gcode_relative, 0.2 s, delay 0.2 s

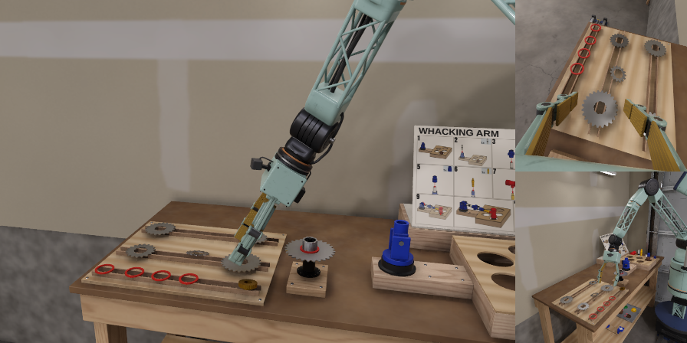R 448 738 61, -8 49 -87, 99 15 0, 116. Base. Camera -468 508 519, 94 19 -27, 20 -98 1

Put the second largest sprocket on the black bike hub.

G91 G1 X0.0 Y0.0 Z-3.4 A0.0 B0.0 C0.0 S115.6
